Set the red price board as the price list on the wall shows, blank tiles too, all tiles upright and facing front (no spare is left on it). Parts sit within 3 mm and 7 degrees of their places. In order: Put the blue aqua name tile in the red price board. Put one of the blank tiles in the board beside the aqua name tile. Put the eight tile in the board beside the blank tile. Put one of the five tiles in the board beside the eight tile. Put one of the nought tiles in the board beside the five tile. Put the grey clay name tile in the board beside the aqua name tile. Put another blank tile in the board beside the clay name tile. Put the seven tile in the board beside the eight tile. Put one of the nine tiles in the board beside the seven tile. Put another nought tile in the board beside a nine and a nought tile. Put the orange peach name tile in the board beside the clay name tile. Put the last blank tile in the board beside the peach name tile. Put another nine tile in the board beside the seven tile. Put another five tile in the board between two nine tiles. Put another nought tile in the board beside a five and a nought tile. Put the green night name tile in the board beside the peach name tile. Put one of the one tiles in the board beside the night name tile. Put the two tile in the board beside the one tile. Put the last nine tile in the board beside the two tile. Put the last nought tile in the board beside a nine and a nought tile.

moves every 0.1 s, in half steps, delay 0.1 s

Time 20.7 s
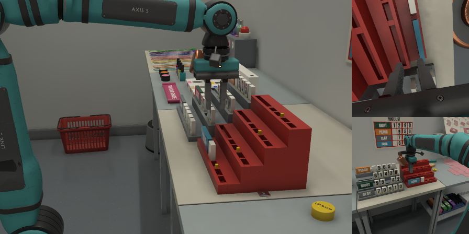C518 R526576507500600499401500489026

R519486632
R519488632
R519490632
R519490632
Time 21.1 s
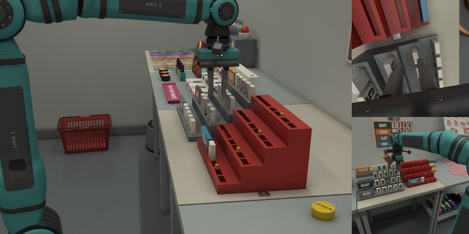C518 R530574530500600499401500489026

R519492632
R520492627
R518496620
R516500604
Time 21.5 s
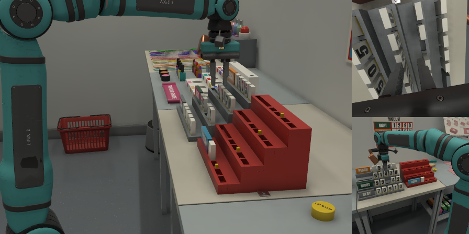C518 R533572554500600499401500489026

R512506580
R507506552
hold
R499500507
